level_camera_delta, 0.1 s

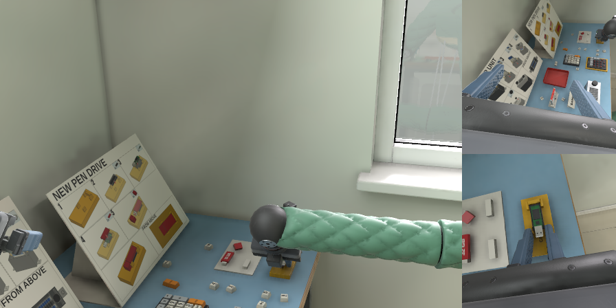R 107 697 1111, 19 79 59, 95 0 -30, 21. L -299 286 556, -9 50 86, 93 35 -11, 110. Camera 727, -1 35 94, 100 3 0

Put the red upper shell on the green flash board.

R499495500 L500500500500500500500
